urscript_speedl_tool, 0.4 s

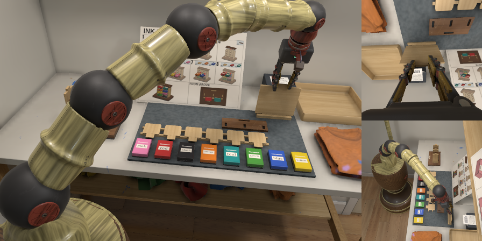R 373 501 944, 3 94 34, -99 0 10, 39. Base. Camera 662, 1 58 82, 100 -3 0

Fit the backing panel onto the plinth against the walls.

speedl(in_tool([0.000, 0.005, 0.000, 0.00, 0.00, 0.00]), a=5)
rq_move(200)
set_base([0.000, 0.000, 0.000])
